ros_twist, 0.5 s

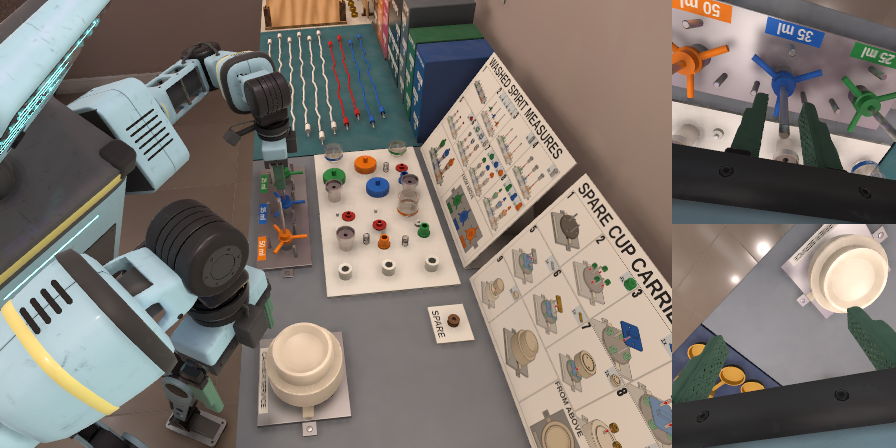R 497 -22 237, 0 0 -100, 0 100 0, 110. L 280 433 104, -1 0 -100, -51 86 0, 30. Base. Camera 737 -219 755, -31 63 -71, 91 41 -4

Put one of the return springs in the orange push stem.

right_twist: {linear: {x: 0.000, y: 0.000, z: 0.000}, angular: {x: 0.00, y: 0.00, z: 0.00}}
right_gripper: {position: 0.110}
left_twist: {linear: {x: 0.002, y: 0.000, z: 0.042}, angular: {x: 0.00, y: 0.00, z: 0.00}}
left_gripper: {position: 0.030}
cmd_vel: {linear: {x: 0.000, y: 0.000}, angular: {z: 0.000}}
